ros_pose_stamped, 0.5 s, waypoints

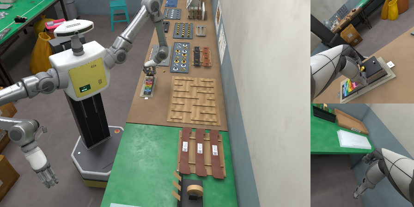R 518 -427 190, 0 0 -100, 100 0 0, 104, tips 9 -10 133, 25 112 135, 7 113 135, -11 113 131. L 64 502 76, 0 0 -100, 72 70 0, 14, tips 16 -29 122, 18 -70 123, 7 -48 69, -11 -46 61. Base. Camera 1272 -376 1139, -58 45 -68, 62 78 -2
right_pose: {position: {x: 0.5178, y: -0.4274, z: 0.1903}, orientation: {x: -0.707, y: -0.707, z: 0.001, w: 0.001}}
right_gripper: {position: 0.1037}
right_thumb: {thumb_x: 0.0088, thumb_y: -0.0100, thumb_z: 0.1331}
right_index: {index_x: 0.0249, index_y: 0.1122, index_z: 0.1349}
right_middle: {middle_x: 0.0065, middle_y: 0.1127, middle_z: 0.1353}
right_ring: {ring_x: -0.0114, ring_y: 0.1131, ring_z: 0.1313}
left_pose: {position: {x: 0.0636, y: 0.5021, z: 0.0762}, orientation: {x: 0.389, y: 0.921, z: 0.000, w: 0.000}}
left_gripper: {position: 0.0138}
left_thumb: {thumb_x: 0.0161, thumb_y: -0.0288, thumb_z: 0.1219}
left_index: {index_x: 0.0180, index_y: -0.0697, index_z: 0.1230}
left_middle: {middle_x: 0.0070, middle_y: -0.0479, middle_z: 0.0688}
left_ring: {ring_x: -0.0110, ring_y: -0.0457, ring_z: 0.0614}
base: {forward: 0.0000, left: 0.0000, turn_left: 0.000}

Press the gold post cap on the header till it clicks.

right_pose: {position: {x: 0.5181, y: -0.4272, z: 0.1903}, orientation: {x: -0.707, y: -0.707, z: 0.000, w: 0.001}}
left_pose: {position: {x: 0.0649, y: 0.5024, z: 0.0925}, orientation: {x: 0.391, y: 0.920, z: 0.001, w: -0.002}}
left_gripper: {position: 0.0145}
left_thumb: {thumb_x: 0.0162, thumb_y: -0.0290, thumb_z: 0.1219}
left_index: {index_x: 0.0174, index_y: -0.0717, index_z: 0.1230}
left_middle: {middle_x: 0.0070, middle_y: -0.0473, middle_z: 0.0791}
left_ring: {ring_x: -0.0109, ring_y: -0.0431, ring_z: 0.0709}
base: {forward: 0.0003, left: 0.0002, turn_left: -0.001}
